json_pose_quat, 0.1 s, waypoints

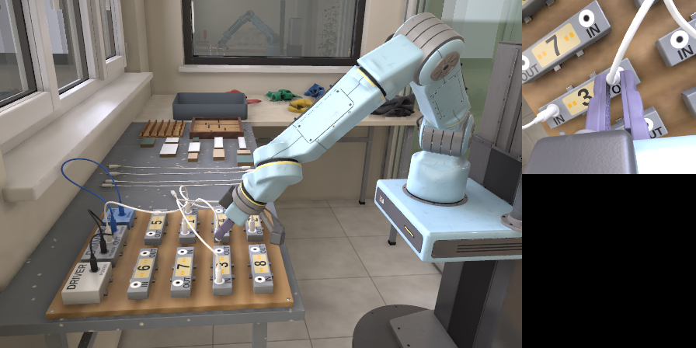R 641 233 80, 55 -20 -81, -33 -94 1, 10. Camera 642 968 500, -10 -92 -37, -99 10 2
{"arm": {"position": [0.641, 0.233, 0.080], "rotation": [0.055, 0.939, -0.160, 0.300], "gripper": 0.010}}

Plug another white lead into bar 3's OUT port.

{"arm": {"position": [0.641, 0.232, 0.057], "rotation": [0.056, 0.939, -0.160, 0.300], "gripper": 0.000}}
